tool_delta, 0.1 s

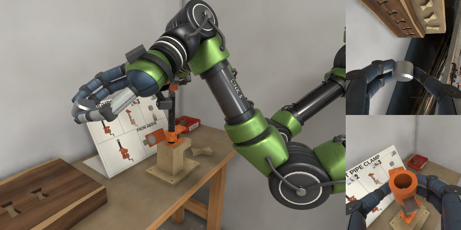R -1 150 802, -10 49 87, 99 0 11, 36, tips 0 -26 144, 12 27 146, -12 27 146. L -141 113 348, -86 49 -12, 27 24 -93, 26, tips 0 22 145, 12 -22 146, -12 -20 146. Base. Camera 528, 0 33 94, 100 -1 0

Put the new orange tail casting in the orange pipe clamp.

R494500503499501501485t500523492i500478492m500480495 L500500500500500500485t500476491i500520492m500520492 B500500500
